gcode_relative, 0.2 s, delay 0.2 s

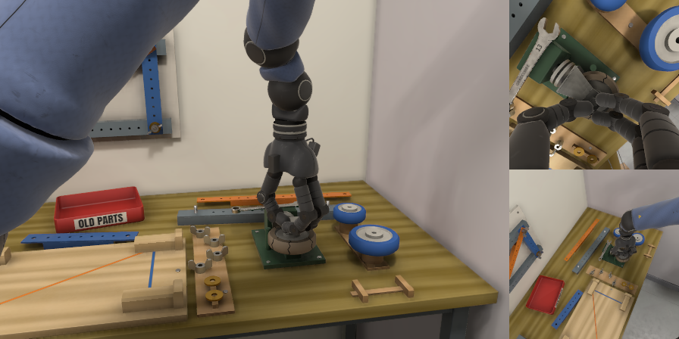R 408 -703 71, -1 0 -100, -89 -45 1, 0, tips 0 -13 159, 15 11 160, -15 7 159. Base. Camera -316 -415 434, 91 -28 -30, -30 -96 -2

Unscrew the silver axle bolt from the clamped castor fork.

G91 G1 X-1.4 Y-2.8 Z0.4 A-0.1 B0.1 C21.2 S0.0
